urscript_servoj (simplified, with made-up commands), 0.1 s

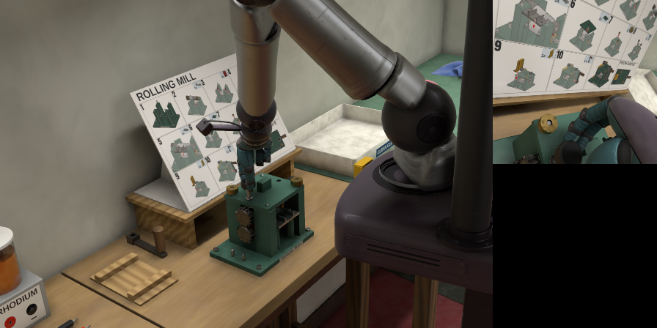R joints -38 45 -48 127 -24 -1 84, 452 -102 184, 0 0 -100, 58 -81 0, 25, tips 14 25 124, 24 65 125, 6 65 125, -10 43 56, -22 42 51. Torso joints 859. Camera -195 950 798, 48 -77 -42, -86 -50 -6
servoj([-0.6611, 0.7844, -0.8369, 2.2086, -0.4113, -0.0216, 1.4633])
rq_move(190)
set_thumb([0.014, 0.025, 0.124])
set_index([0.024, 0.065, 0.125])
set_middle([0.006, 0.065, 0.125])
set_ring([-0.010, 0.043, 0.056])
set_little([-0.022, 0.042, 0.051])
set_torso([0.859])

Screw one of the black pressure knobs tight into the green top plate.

servoj([-0.6855, 0.8537, -0.8035, 1.9966, -0.1366, 0.5361, 1.7653])
rq_move(229)
set_thumb([0.018, 0.039, 0.120])
set_index([0.023, 0.058, 0.123])
set_middle([0.006, 0.060, 0.123])
set_ring([-0.011, 0.043, 0.056])
set_little([-0.021, 0.041, 0.051])
set_torso([0.858])
